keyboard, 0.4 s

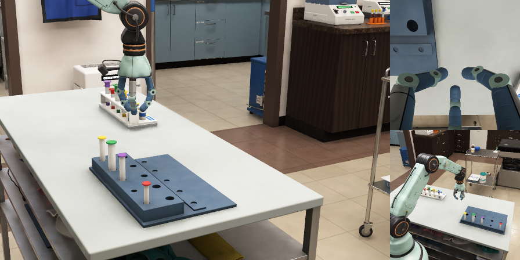R -158 402 1435, 0 100 1, 3 -1 100, 26, tips 0 -21 146, 18 10 146, -18 11 146. Base. Camera 540, 1 31 95, 100 -2 0

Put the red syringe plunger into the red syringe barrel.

> d16 f6 s95 e2
